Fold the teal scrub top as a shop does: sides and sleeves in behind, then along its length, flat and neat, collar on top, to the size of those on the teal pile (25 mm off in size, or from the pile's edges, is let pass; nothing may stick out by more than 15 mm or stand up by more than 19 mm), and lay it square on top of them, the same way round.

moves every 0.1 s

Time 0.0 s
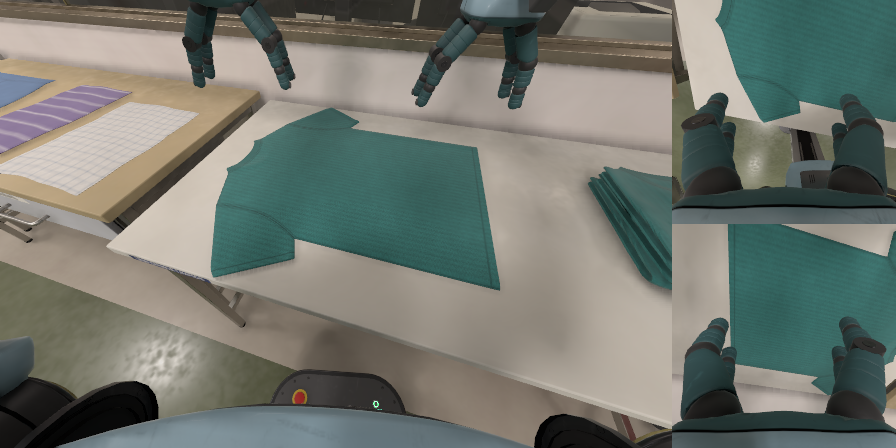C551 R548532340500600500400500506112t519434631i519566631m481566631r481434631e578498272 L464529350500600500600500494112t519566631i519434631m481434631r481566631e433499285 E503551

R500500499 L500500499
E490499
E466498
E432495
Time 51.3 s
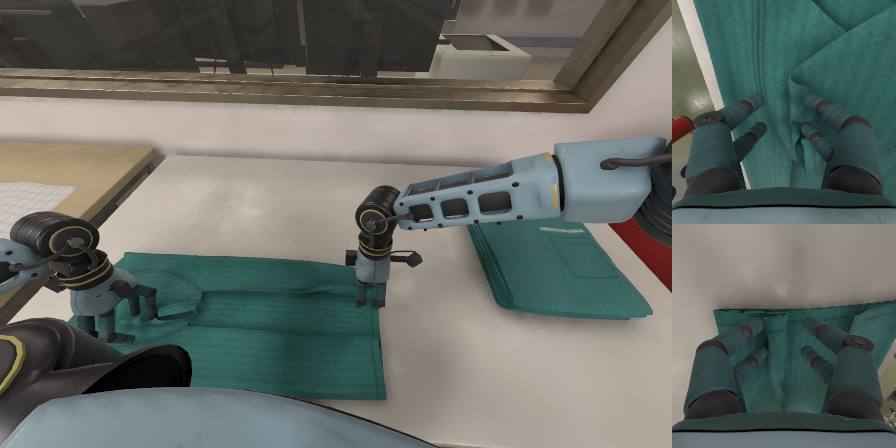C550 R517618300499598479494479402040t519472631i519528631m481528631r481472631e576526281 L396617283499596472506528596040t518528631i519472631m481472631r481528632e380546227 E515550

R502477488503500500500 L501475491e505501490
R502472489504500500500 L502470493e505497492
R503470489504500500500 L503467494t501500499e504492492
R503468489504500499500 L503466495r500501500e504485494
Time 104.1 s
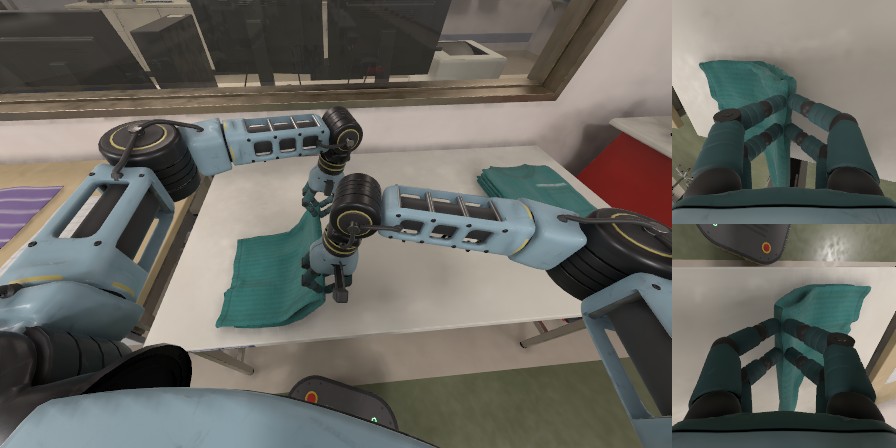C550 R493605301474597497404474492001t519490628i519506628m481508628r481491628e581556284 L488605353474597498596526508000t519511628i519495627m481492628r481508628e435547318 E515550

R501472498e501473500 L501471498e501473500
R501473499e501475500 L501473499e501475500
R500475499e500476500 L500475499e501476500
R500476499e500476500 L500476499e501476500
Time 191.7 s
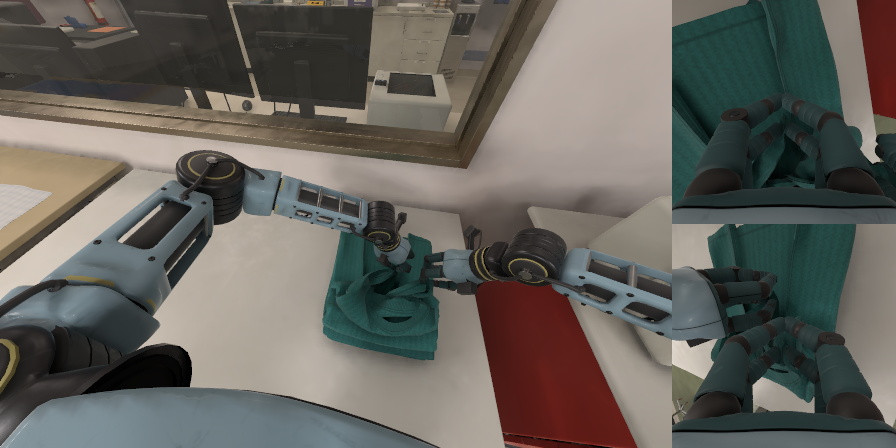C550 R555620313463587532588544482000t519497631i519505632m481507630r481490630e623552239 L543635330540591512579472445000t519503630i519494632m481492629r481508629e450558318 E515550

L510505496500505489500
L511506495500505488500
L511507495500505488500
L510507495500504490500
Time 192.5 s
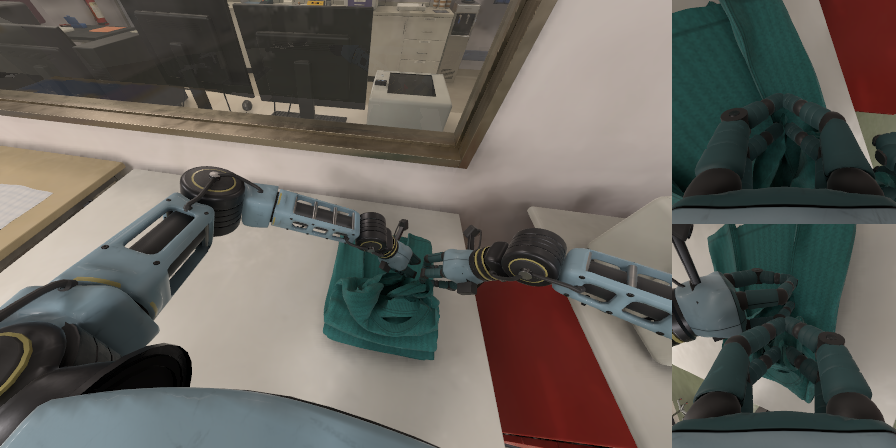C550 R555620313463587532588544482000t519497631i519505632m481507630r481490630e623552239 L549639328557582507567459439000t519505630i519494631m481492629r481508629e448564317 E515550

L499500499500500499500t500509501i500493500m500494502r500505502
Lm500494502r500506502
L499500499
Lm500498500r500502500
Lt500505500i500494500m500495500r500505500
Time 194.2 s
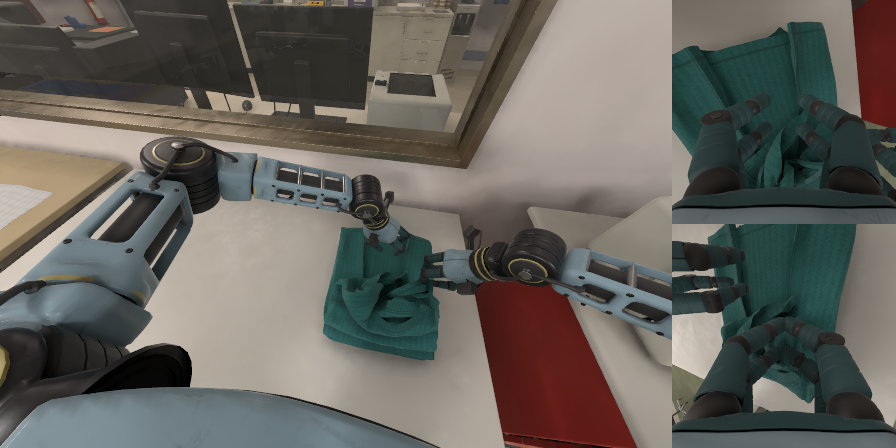C550 R555620313463587532588544482000t519497631i519505632m481507630r481490630e623552239 L534623338538591513584471454028t519522631i519479632m481478631r481522631e441551319 E515550

L457487517499488511500
L456489517499488511500
L457491516499489510500
L458492515499489509500
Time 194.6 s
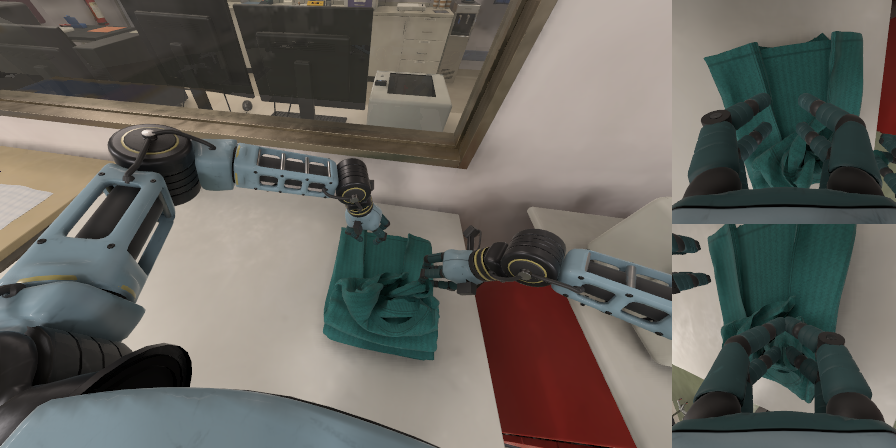C550 R555620313463587532588544482000t519497631i519505632m481507630r481490630e623552239 L522620343527595516591480464028t519522631i519478632m481478631r481522631e434547318 E515550

L459494513500490508500
L462496511500490507500
L465498509500491506500
L470498508500493505500
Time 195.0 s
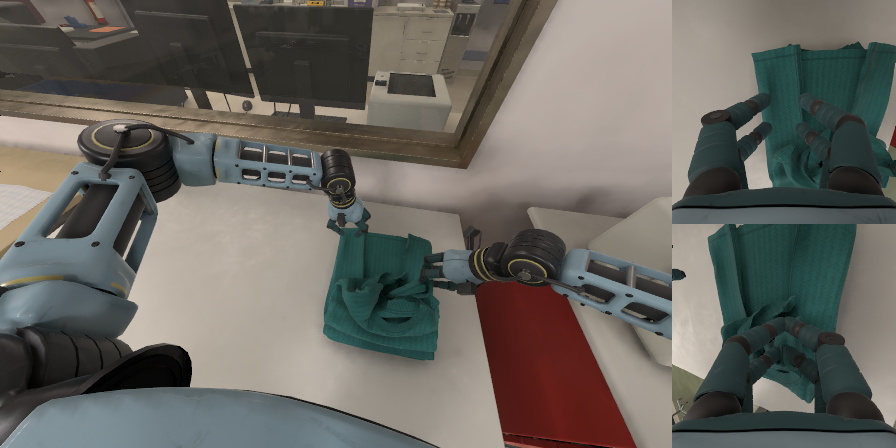C550 R555620313463587532588544482000t519497631i519505632m481507630r481490630e623552239 L508618348517597518596488476028t519522631i519478632m481478631r481522631e428545317 E515550

L479499505500495504500
L489499502
hold
hold
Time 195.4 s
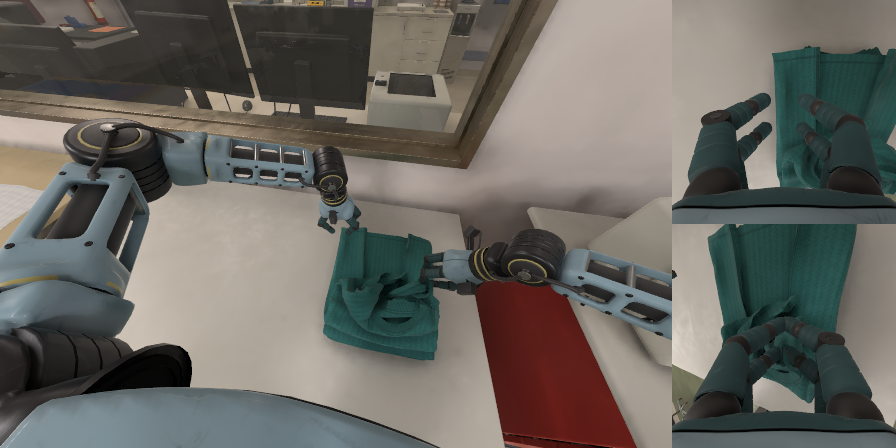C550 R555620313463587532588544482000t519497631i519505632m481507630r481490630e623552239 L503618350513597519598491481028t519522631i519478632m481478631r481522631e426544316 E515550

hold
hold
hold
L498497490
L496495480500500501500i500499500m500499500e496492498
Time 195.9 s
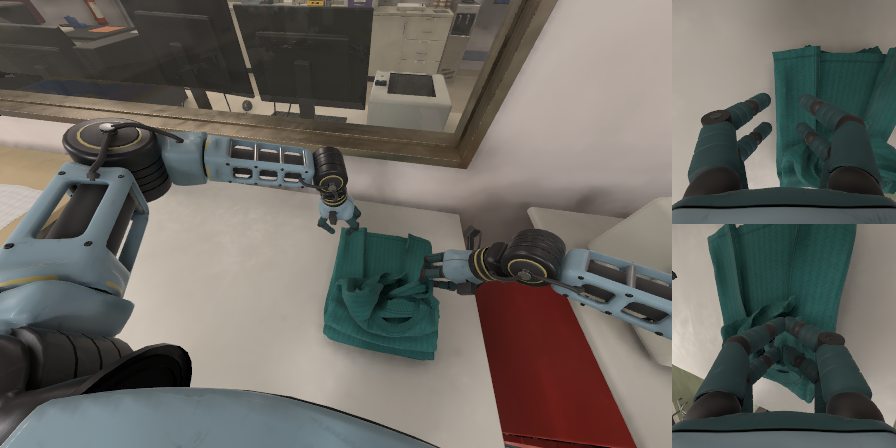C550 R555620313463587532588544482000t519497631i519505632m481507630r481490630e623552239 L503618348512597519598491481028t519522631i519478632m481478631r481522631e426544316 E515550

L494492470
L493491464500500502500t500501500r500501500
L492491462499500502500
L492490462499500502500
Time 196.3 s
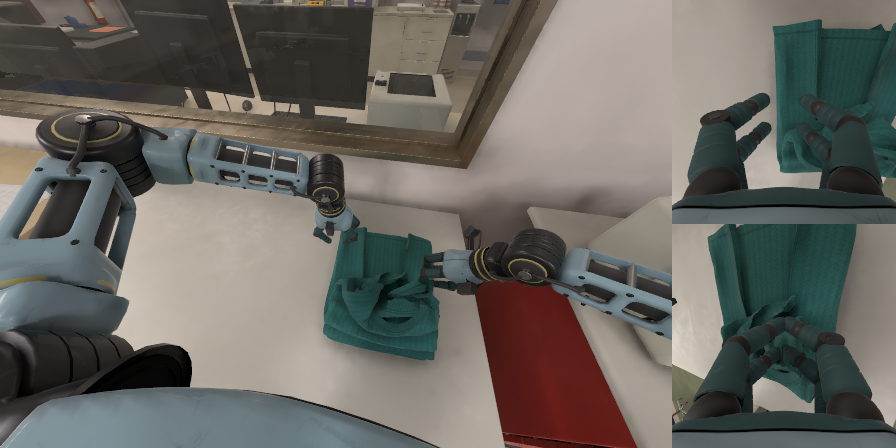C550 R555620313463587532588544482000t519497631i519505632m481507630r481490630e623552239 L501615338511598519598493481029t519523631i519478632m481477631r481523631e423541315 E515550

L492491464499500502500
L493492468
L495494477
L497497487499500501500
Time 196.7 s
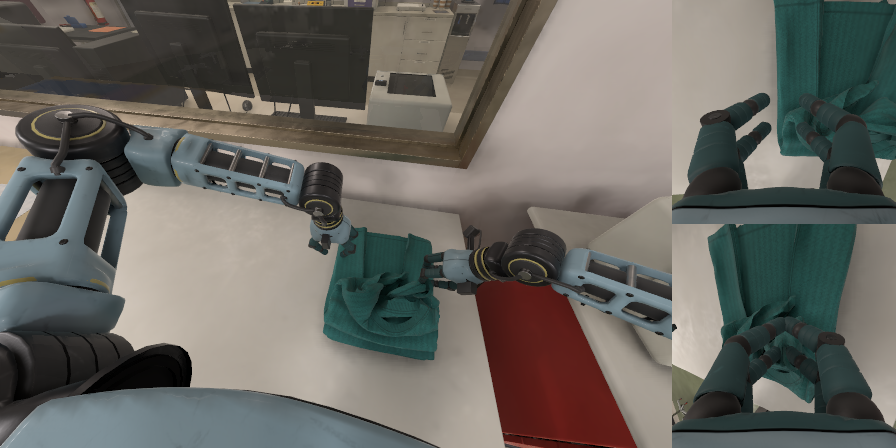C550 R555620313463587532588544482000t519497631i519505632m481507630r481490630e623552239 L499612328509598519598494481029t519523631i519478632m481477631r481523631e420539314 E515550

hold
hold
hold
hold
L500499492500500501500
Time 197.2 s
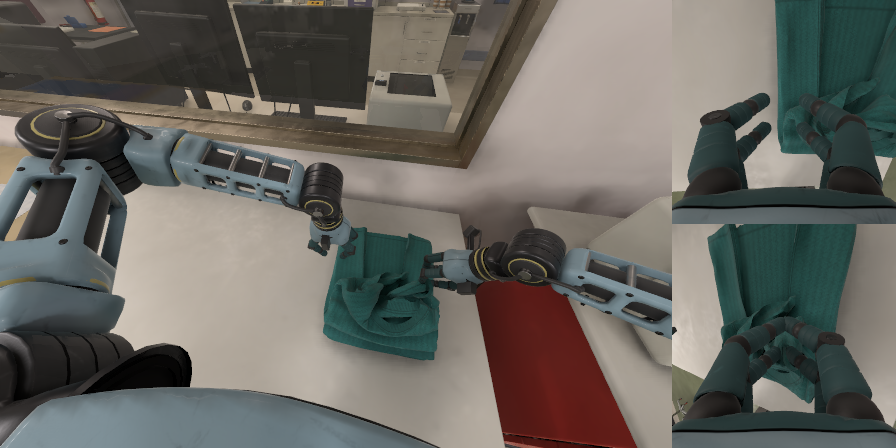C550 R555620313463587532588544482000t519497631i519505632m481507630r481490630e623552239 L499612328509598518598495481029t519523631i519478632m481477631r481523631e420539314 E515550

L501499484
L502499477500500502500
L503499473500500502500
L503498471500500503500
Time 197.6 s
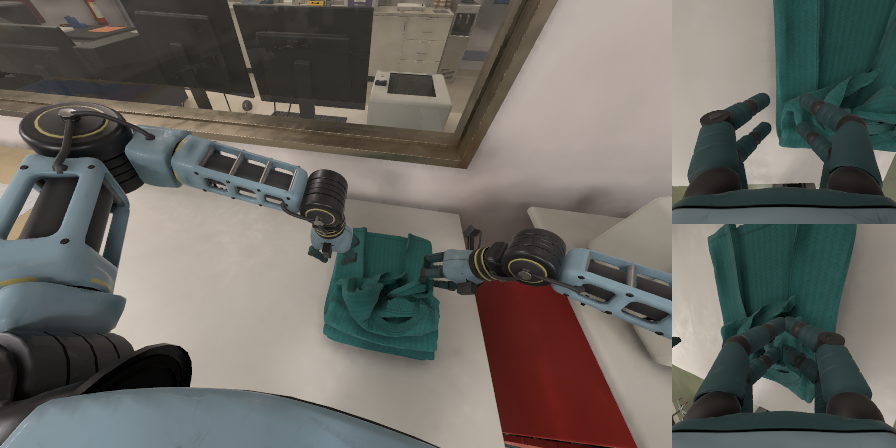C550 R555620313463587532588544482000t519497631i519505632m481507630r481490630e623552239 L499612322507598518598497481029t519523631i519478632m481477631r481523631e422539314 E515550

L503498471499500503500
L502498472
L502499475499500502500e513494502
L501499482e510495501
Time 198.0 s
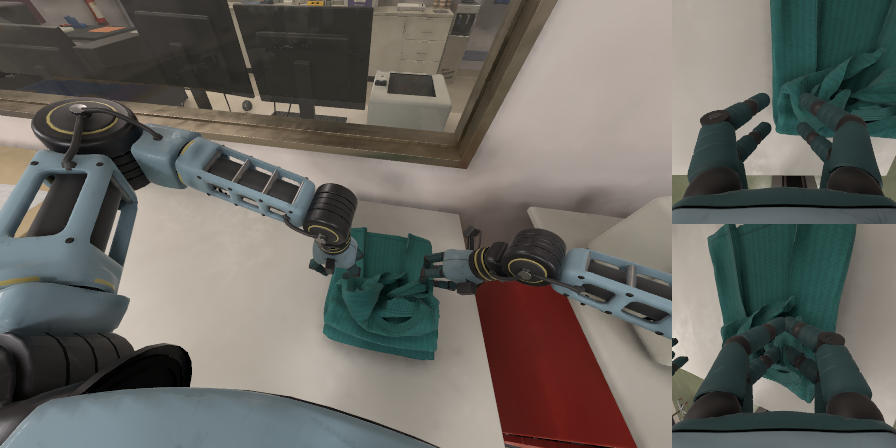C550 R555620313463587532588544482000t519497631i519505632m481507630r481490630e623552239 L500612313504598517598499481029t519523631i519478632m481477631r481523631e425537315 E515550

hold
hold
hold
hold
hold
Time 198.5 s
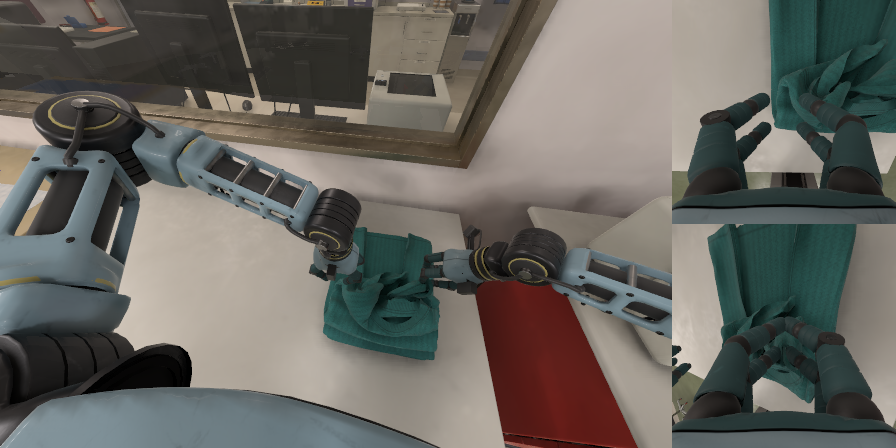C550 R555620313463587532588544482000t519497631i519505632m481507630r481490630e623552239 L501611311503598517598500481029t519523631i519478632m481477631r481523631e427536315 E515550

L507500499501504499500t500501500i500498500m500499500r500501500
L515500498501507498500t500502500i500497500m500497500r500502500
L524502498502510497500
L529503498503512497500t500503500i500497500m500497500r500503500
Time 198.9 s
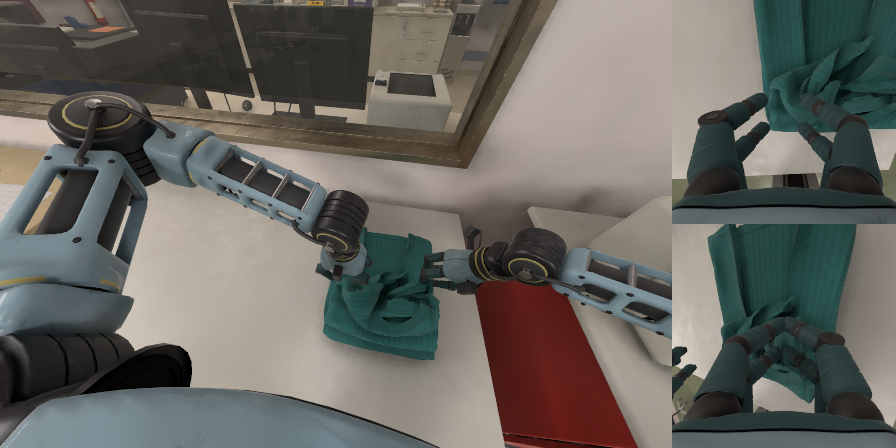C550 R555620313463587532588543482000t519497631i519505632m481507630r481490630e623552239 L506612311507598518596498474034t519525631i519475632m481475631r481524631e430536316 E515550

L533505498504514497500
L534506498504515497500t500502500i500498500m500498500r500503500
L533509498505516497500
L531511498505516497500t500502500i500498500m500498500r500502500
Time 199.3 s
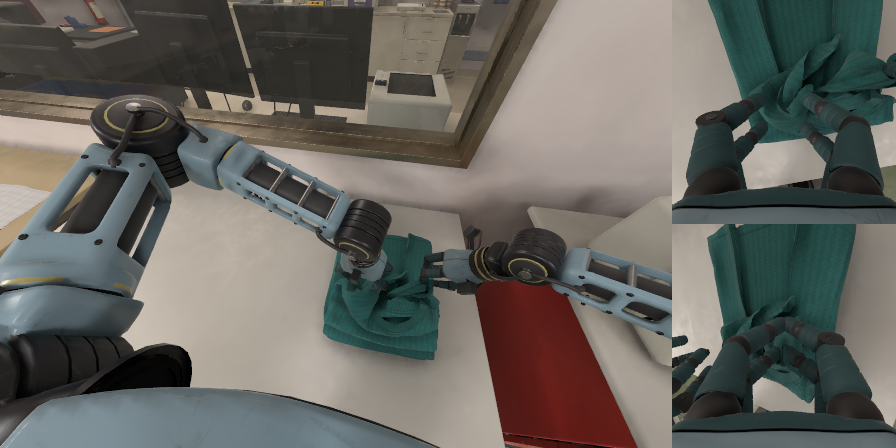C550 R555620313463587532588543482000t519497631i519505632m481507630r481490630e623552239 L517614310512597521591498458038t519527631i519473632m481473631r481527631e438538318 E515550

L528515499505515498500
L525517499505514498500m500498500r500502500
L521519499505512499500
L517517499505510499500
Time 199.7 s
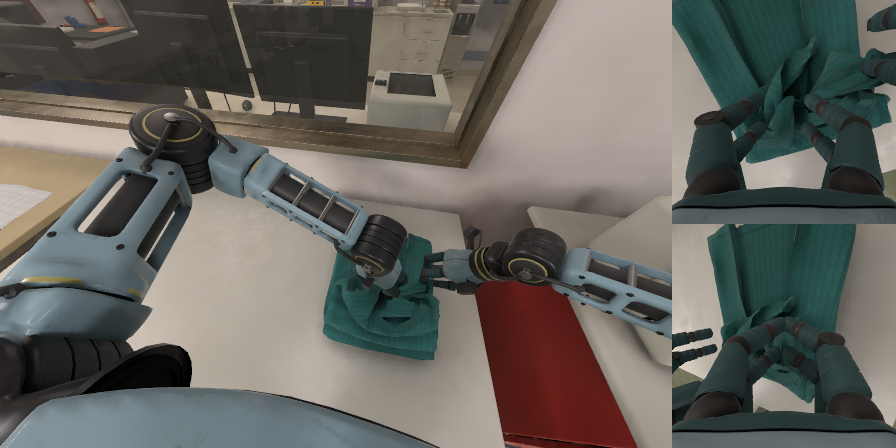C550 R555620313463587532588544482000t519497631i519505632m481507630r481490630e623552239 L525620310517596524583499445041t519529631i519472632m481471631r481529631e446541318 E515550

L510512500
L505506500502504499500
hold
hold
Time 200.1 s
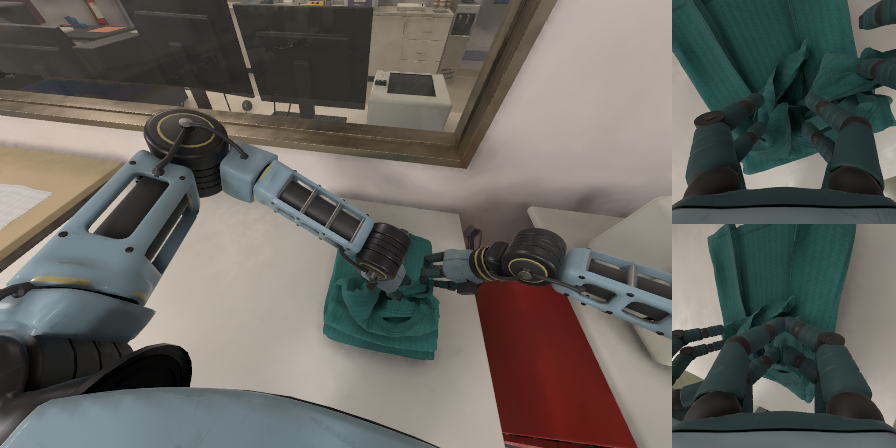C550 R555620313463587532588544482000t519497631i519505632m481507630r481490630e623552239 L527622311518595525580500441041t519529631i519472632m481471631r481529631e449543318 E515550

L498500499500500500500
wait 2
L500503499500498500500t500499500m500501500r500499500
L501506500500496500500i500502500r500498500
L501511500500494500500t500495499i500508498m500507499r500493499
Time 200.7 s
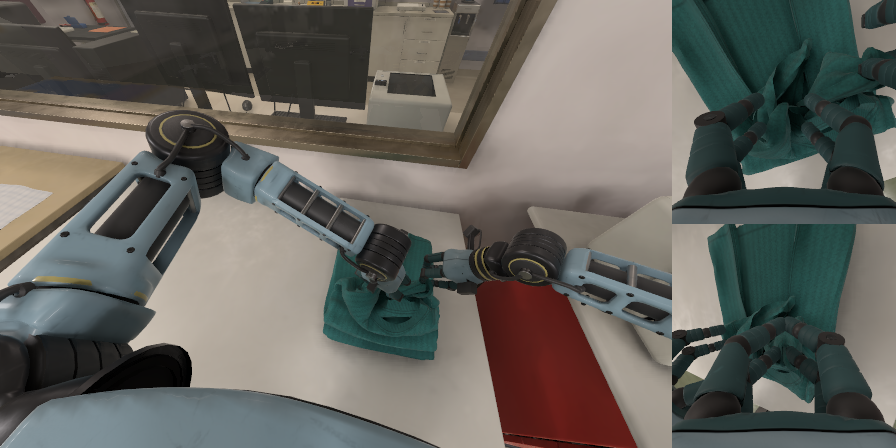C550 R555620313463587532588544482000t519497631i519505632m481507630r481490630e623552239 L528623311518595525581500442040t519528631i519472632m481472631r481529631e450543318 E515550

L501514500500493500500t500499500i500502500m500501500r500499500
L501516499500494500500t500499500m500501500r500499500
L501516499500494500500i500498500
L500514499500495499500
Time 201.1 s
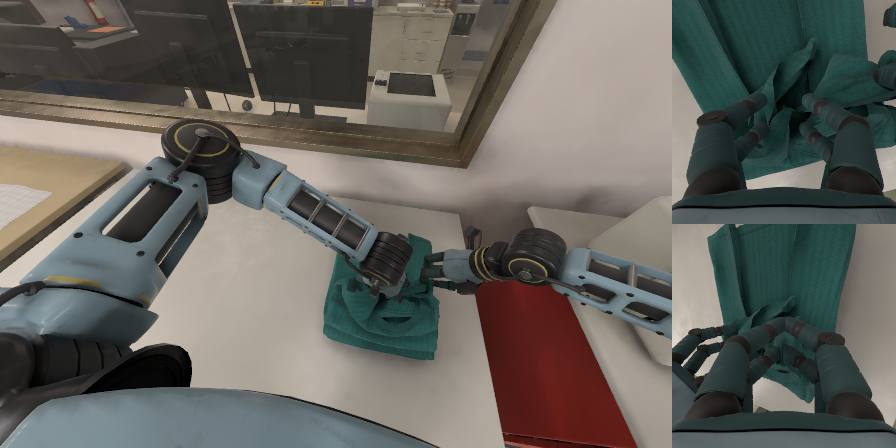C550 R555620313463587532588544482000t519497631i519505632m481507630r481490630e623552239 L528628311516595526585500448035t519526631i519475631m481474631r481526631e452546318 E515550

L500512500500496499500
L499508500
L498505499t500499500m500501500r500499500
hold
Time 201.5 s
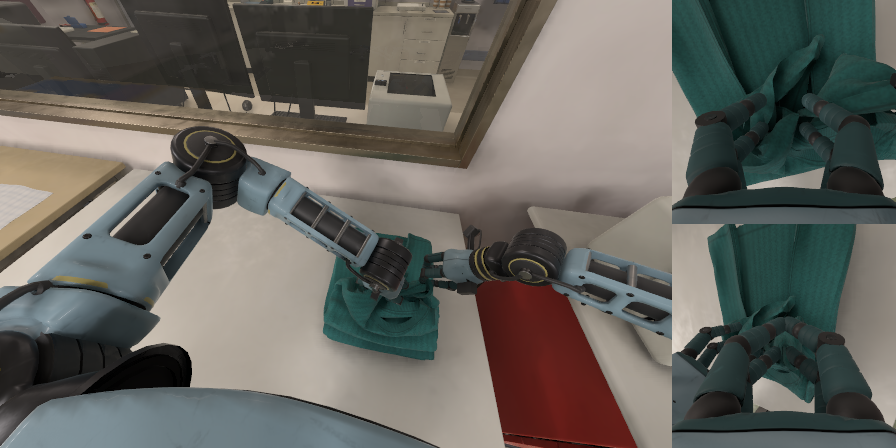C550 R555620313463587532588544482000t519497631i519505632m481507630r481490630e623552239 L528631311515595527587500451036t519526631i519474631m481474631r481526631e453549318 E515550

L497500500
Lt500494499i500509498m500509498r500491498
Lt500498500i500503500m500502500r500498500
L498499500t500493499i500510498m500510498r500490498
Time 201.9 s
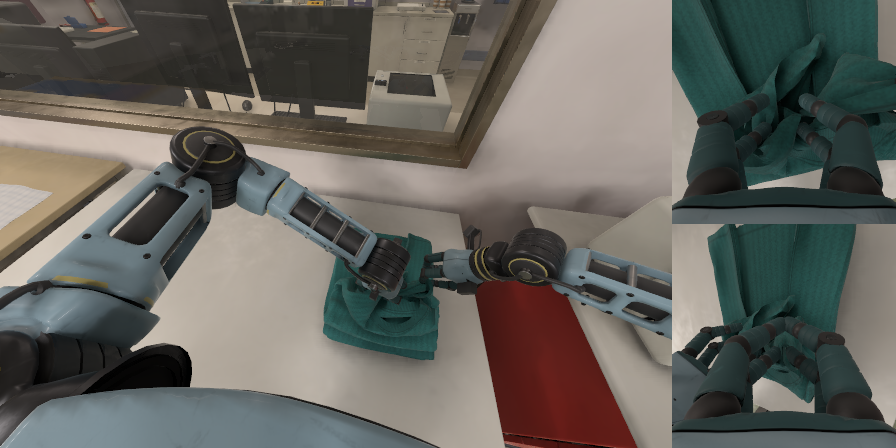C550 R555620313463587532588544482000t519497631i519505632m481507630r481490630e623552239 L528632311515595527587500451027t519522631i519479630m481479630r481521630e453549318 E515550

Lt500498501i500501501m500501501r500499501
Lt500495498i500507498m500508498r500492498
L498500500t500498500i500500501m500500501r500500501
Lt500495498i500507498m500507498r500492498
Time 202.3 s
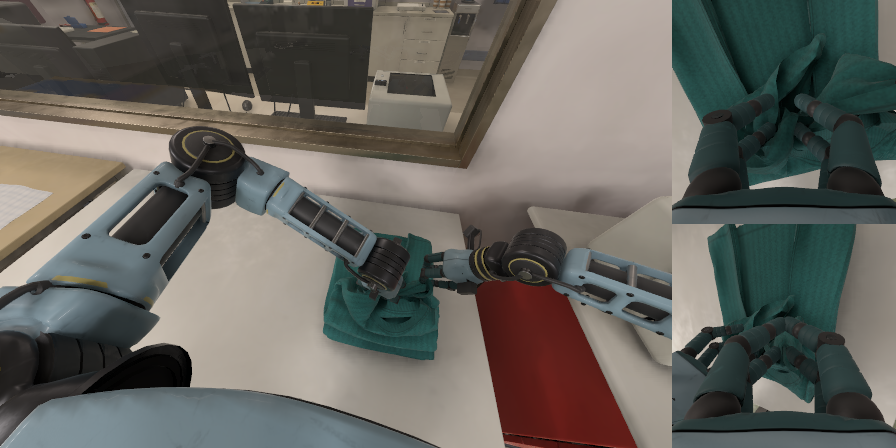C550 R555620313463587532588544482000t519497631i519505632m481507630r481490630e623552239 L528631311515595527587500451018t519518630i519483630m481484630r481517630e453549318 E515550

L497499500t500498501i500501501m500501501r500499501
Lt500496499i500507498m500508498r500492498e500496500
L497499500t500488496i500518493m500519492r500481492
Lt500499500i500501500m500502500r500497500
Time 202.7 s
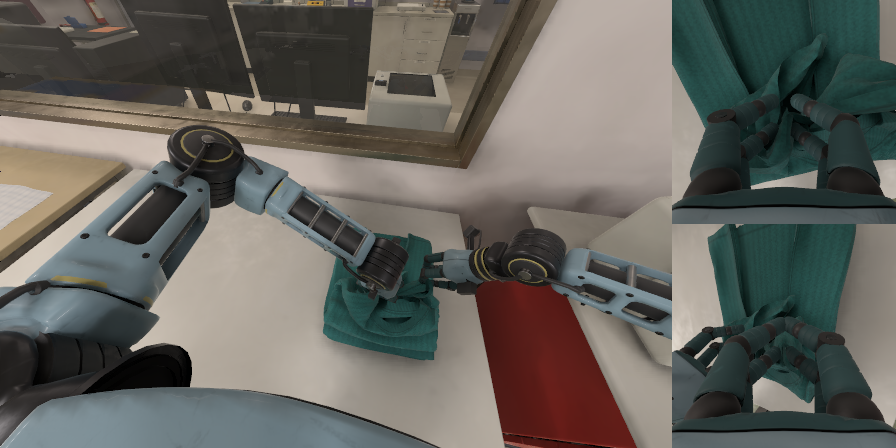C550 R555620313463587532588544482000t519497631i519505632m481507630r481490630e623552239 L527632311515595527587500451006t519512629i519490628m481490629r481510629e452548318 E515550

L498499500t500491497i500514495m500514494r500485494
L498499500t500504503i500492504m500494502r500505502
Lt500497499i500505499m500507497r500492497
Lt500502503i500494504m500495502r500504502
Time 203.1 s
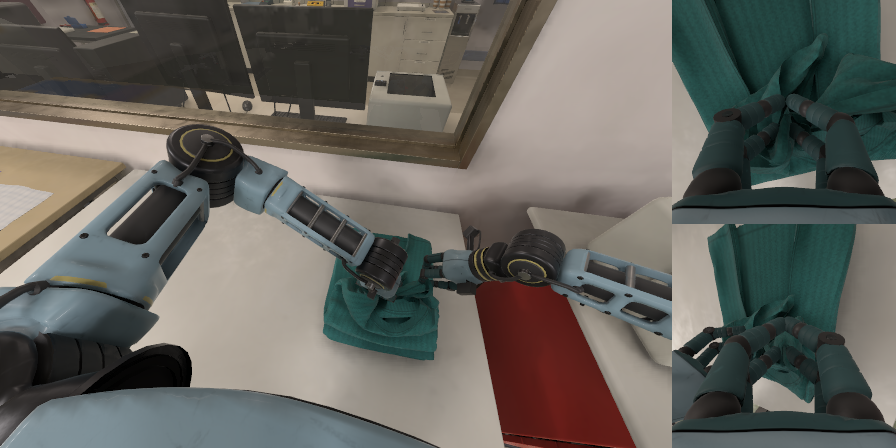C550 R555620313463587532588544482000t519497631i519505632m481507630r481490630e623552239 L527632312515595527587500451001t519510629i519493628m481489629r481510630e452548318 E515550

Lt500496499i500507498m500509497r500490497
Lt500488494i500518490m500522489r500478488
Lt500497501i500501502m500502501r500498501
Lt500499502i500499503m500496502r500503502
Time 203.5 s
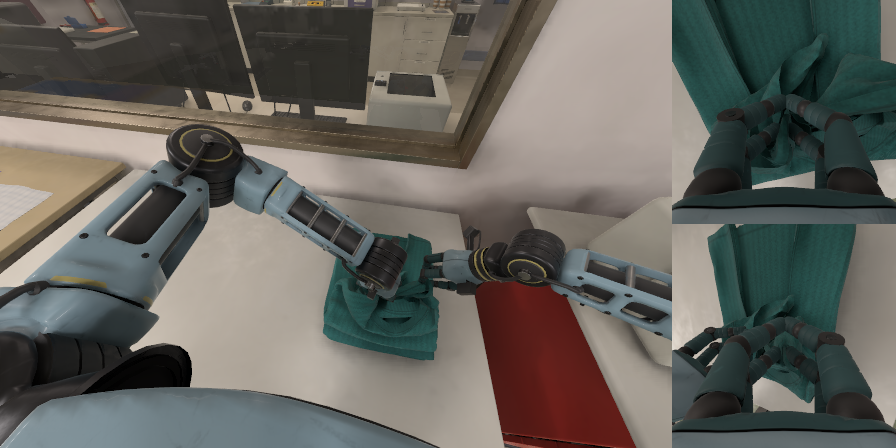C550 R555620313463587532588544482000t519497631i519505632m481507630r481490630e623552239 L527632312515595527587500451000t519507629i519496628m481490630r481508630e452548318 E515550

hold
Lt500496500i500503501r500502500
Lt500494500i500505500
Li500506500
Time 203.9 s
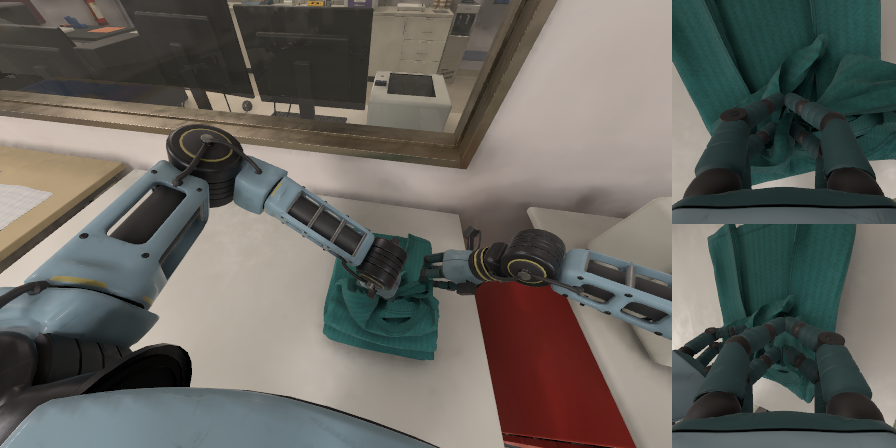C550 R555620313463587532588544482000t519497631i519505632m481507630r481490630e623552239 L527632312515595527587500451000t519507632i519494632m481487631r481511631e452548318 E515550

Lt500494499i500505499m500502500r500498500
Lt500488493i500518490m500517493r500484493
Lt500477485i500534476m500533481r500468481
Lt500468475i500545458m500542466r500458465
